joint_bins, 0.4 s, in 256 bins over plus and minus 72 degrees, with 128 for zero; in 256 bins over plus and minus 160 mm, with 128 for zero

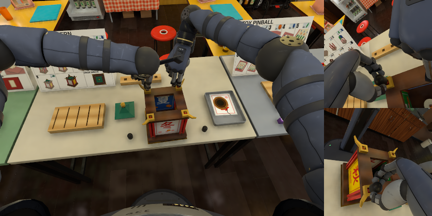R joints 86 10 -95 44 124 -102 -119, 561 -70 233, 0 0 -100, -90 43 0, 18, tips 14 31 124, 24 64 125, 6 64 125, -10 43 56, -22 42 51. L joints 95 23 -107 106 54 -84 109, 543 60 233, 0 0 -100, -95 -32 0, 17, tips 15 -29 124, 24 -61 126, 6 -62 125, -10 -42 56, -22 -41 51. Torso joints 791. Base. Head 0 56. Camera 121 0 691, 56 0 -83, 0 -100 0

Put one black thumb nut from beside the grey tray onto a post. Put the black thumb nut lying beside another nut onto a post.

126 127 128 126 127 129 127 8 128 128 128 128 128 128 128 128 128 128 128 128 128 128 128 126 127 127 127 126 129 129 6 128 128 128 128 128 128 128 128 128 128 128 128 128 128 128 128 128 128 128 128 128
